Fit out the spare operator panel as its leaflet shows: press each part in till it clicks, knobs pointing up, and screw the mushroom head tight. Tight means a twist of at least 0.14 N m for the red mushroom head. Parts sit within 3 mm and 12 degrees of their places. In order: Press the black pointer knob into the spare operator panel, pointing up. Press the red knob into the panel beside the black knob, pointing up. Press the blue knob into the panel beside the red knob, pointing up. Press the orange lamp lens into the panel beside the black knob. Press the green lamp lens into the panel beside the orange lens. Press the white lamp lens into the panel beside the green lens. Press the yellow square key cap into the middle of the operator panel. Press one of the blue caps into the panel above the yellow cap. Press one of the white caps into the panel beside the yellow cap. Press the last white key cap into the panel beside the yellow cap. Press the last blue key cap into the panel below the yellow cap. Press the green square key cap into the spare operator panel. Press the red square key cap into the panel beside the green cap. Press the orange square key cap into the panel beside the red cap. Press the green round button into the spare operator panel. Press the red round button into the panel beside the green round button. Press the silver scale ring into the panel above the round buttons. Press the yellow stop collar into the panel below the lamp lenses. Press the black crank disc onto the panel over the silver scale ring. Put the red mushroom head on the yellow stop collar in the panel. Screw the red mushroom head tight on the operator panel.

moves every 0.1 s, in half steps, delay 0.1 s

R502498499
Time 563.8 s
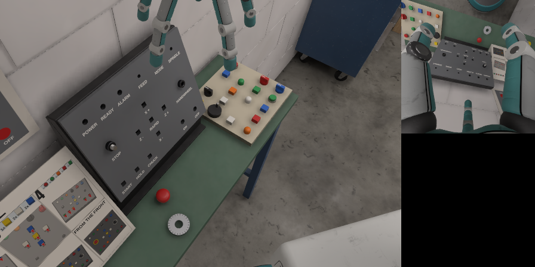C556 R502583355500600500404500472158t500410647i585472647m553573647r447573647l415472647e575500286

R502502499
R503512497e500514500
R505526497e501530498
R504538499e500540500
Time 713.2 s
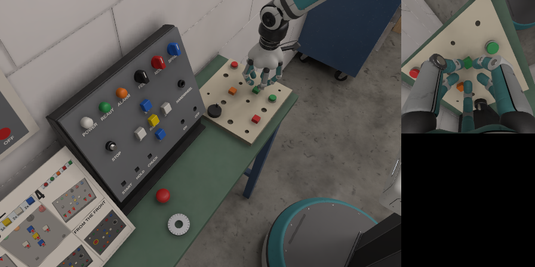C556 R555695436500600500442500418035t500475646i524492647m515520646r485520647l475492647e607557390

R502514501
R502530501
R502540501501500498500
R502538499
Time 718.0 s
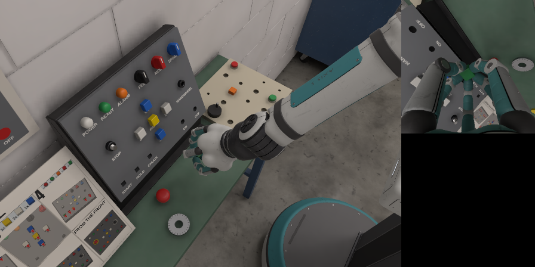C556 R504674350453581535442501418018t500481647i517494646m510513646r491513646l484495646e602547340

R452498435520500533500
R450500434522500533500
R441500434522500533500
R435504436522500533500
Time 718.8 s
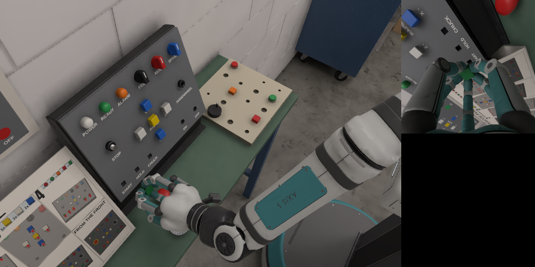C556 R475676326426541553442500419018t500481647i517494646m509513646r491513645l484495646e585571319

R469510514
R490502512
R501498504
Rt500518489i480503488m496484491r504484491
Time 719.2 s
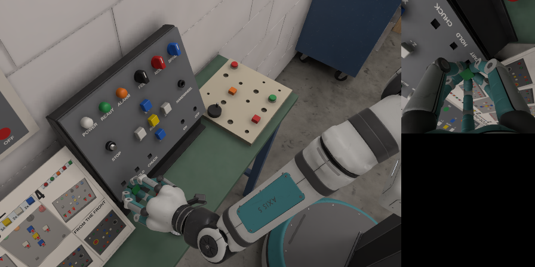C556 R469678328425538554442500419018t500481647i517494646m509513646r491513645l484495646e580578319

hold
R499500504
R494502507
R489504509
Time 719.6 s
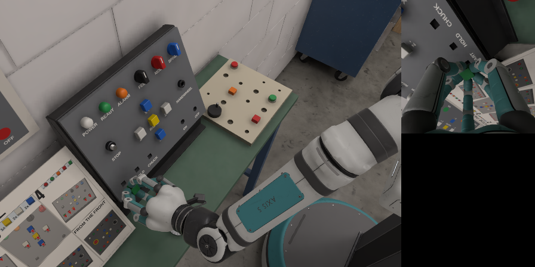C556 R468678328425538554442500419018t500481647i516494646m510513646r491513645l484495646e580578319

R487504511m497485492r503484492l519503489
R489504511
R493504509
R494502507
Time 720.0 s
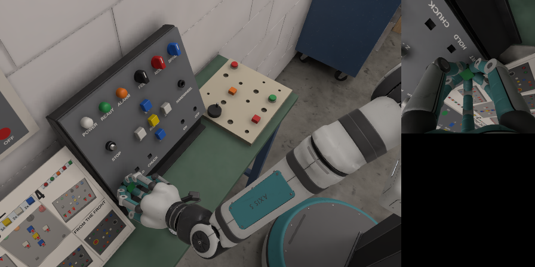C556 R465680330425538554442500419018t500481647i516494646m510513646r490513646l484495646e578581320

R493500509
R491502510
R492504508
R494502507
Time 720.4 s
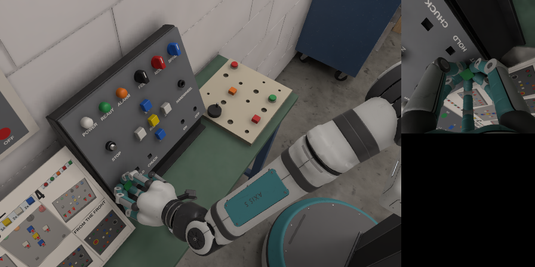C556 R463681332425538554442500419018t500481646i516494646m510513646r490513646l484495646e577583321

R494502507499498502500
R494502507
R496502507500500500500t500519489m498485493r503485492
hold
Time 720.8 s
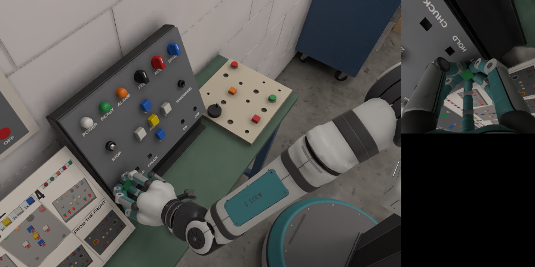C556 R463681332424537554442500418018t500481646i516494646m510513646r490513646l484495646e577583321

hold
R501500504
R504498501
R504498501
R504498501
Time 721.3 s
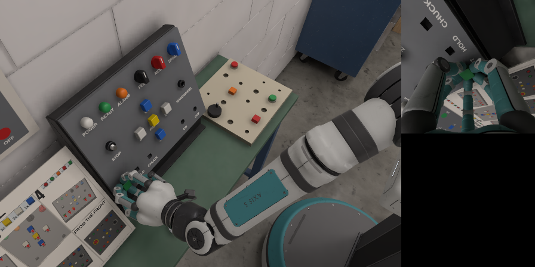C556 R463681332425538554442500419018t500481646i516494646m510513646r490513646l484495646e577583321

hold
Ri480502489m499485493r502485493l520502488
Rt500515492i485502492m497490495r504490495l515502492
Rt500505498i495501498m500496499r501496499l505501498
R501498502t500499500i501500500m501500500r500500499l499500500
Rm501500500r499500500
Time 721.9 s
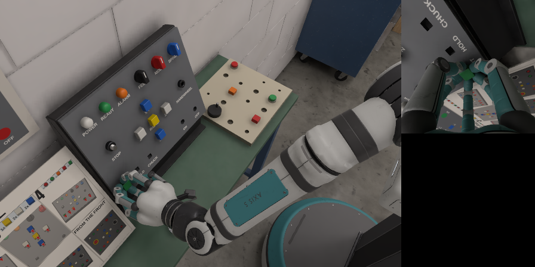C556 R463681332425538554442500419020t500480647i517495646m510514646r490514646l483495646e577583321

Rt500499499m501500499r499500499
Ri500499500m501500500r499500500l500499500
Rt500497500i502499500m502502500r498502500l498499500
R506496500t500499500m502501500r498501500
R522488489t500496501i505498500m505505500r495505500l495498500
R539478478499500498500t500497500m505505500r496504500
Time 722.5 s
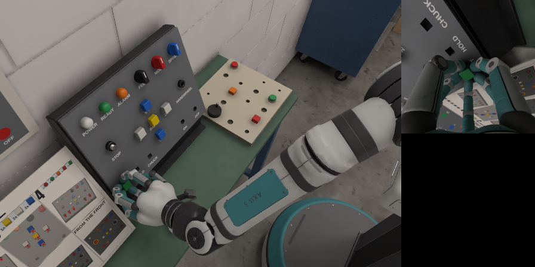C556 R463681332425538554442500419026t500477646i519494646m511516646r489516646l481494646e577583321

R563466476492500490500t500498500l496498500
R580460487486500482500m501502501
R590460512482500474500
R591466538479500469500m499500500
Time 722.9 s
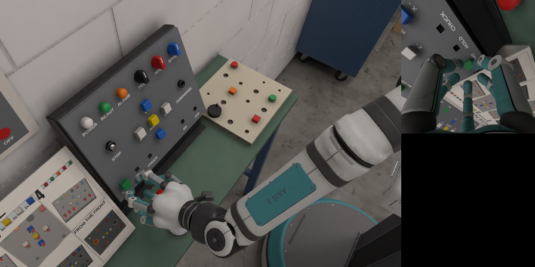C556 R475675328427546551442500418035t500475646i523492646m516521646r485520646l477492646e585570320

R585472555477502469500
R576480563476502468500
R571488567476500466500
R566492570478500467500
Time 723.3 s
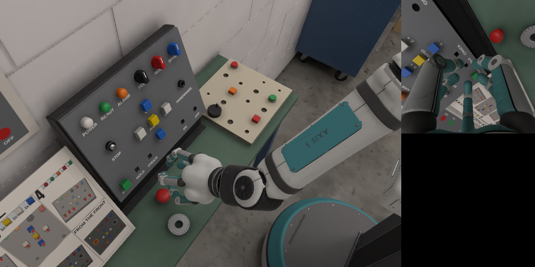C556 R494670338440568542442500418035t500475646i524492646m515521646r485520646l476492646e598552331

R558496568479500469500
R553498564479500471500
R551500564481502472500
R551504564481502472500
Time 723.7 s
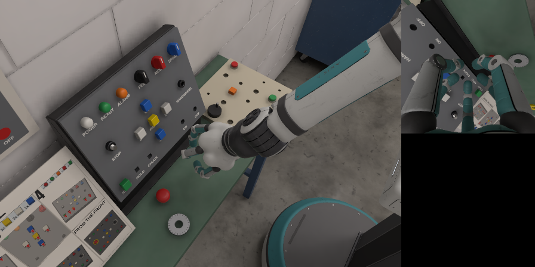C556 R507670352458586530442500418035t500475646i524492646m515521646r485520646l476492646e605544342

R554508567481500472500
R558510574479500471500
R561514579477500469500
R564520582477498469500
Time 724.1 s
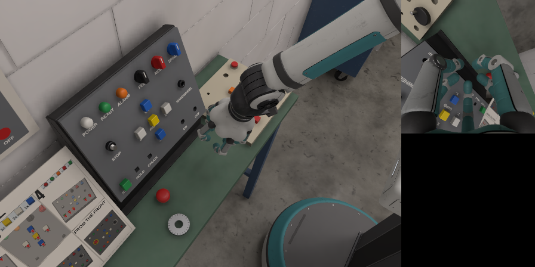C556 R519673366477596517442500419035t500475646i524492646m515521646r485520646l476492646e608543351

R567526581480498474500
R569530581485500479500
R567532581492500485500
R567538579496500493500
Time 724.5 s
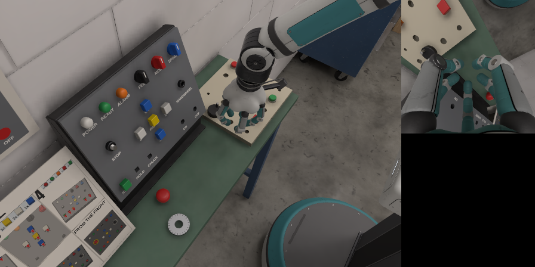C556 R535679386498600501442500418035t500475646i524492646m515521646r485520646l476492646e606546364

R565544572
R561546565
R550546551
R534540534
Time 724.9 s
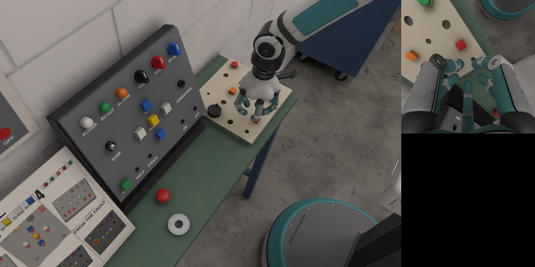C556 R548689401500600499442499418035t500475646i524492646m515521646r485520646l476492646e606548373

R520530518
R510514507
hold
hold
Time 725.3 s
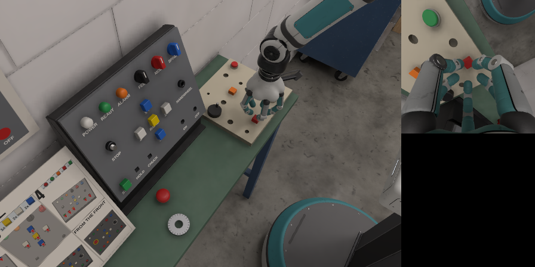C556 R552695405500600500442500418035t500475646i524492646m515521646r485520646l476492646e605550375

hold
R502514501
R502530499
R502538499
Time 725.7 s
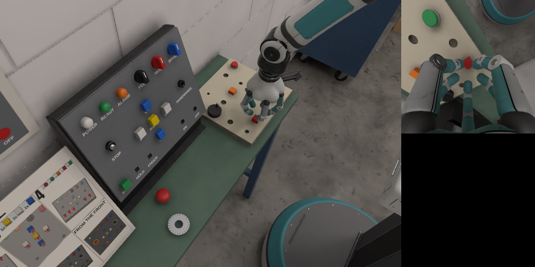C556 R552696405500600500442500418035t500475646i524492646m515521646r485520646l476492646e604551375

R502538501
R502528501
R502516501
R502506501
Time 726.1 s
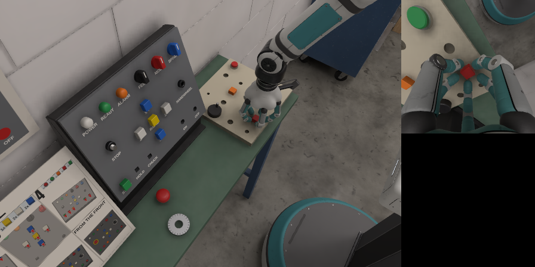C556 R552705405500600500442500418035t500475646i524492646m515521646r485520646l476492646e599556378

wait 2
Rt500501500i499500500m499499500r501500500
Rt500505500i496502500m497496500r503497500l504501500
Rt500508500i493503500m495493500r505494500l507502500
Rt500506500i491503500m496494500r506492500l510503500
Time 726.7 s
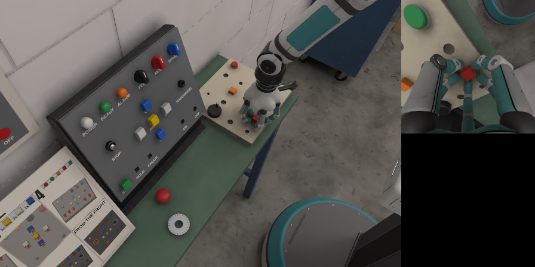C556 R552705405500600500442500418030t500477647i522493646m513519647r486519646l478492646e599556378

Rt500505500i496501500r503496500l504502500
Rt500500499m500500499r499500500
Rt500506497i493502496m495492496r504493496l507502496
Rt500512494i485505491m490486491r510486491l515505491
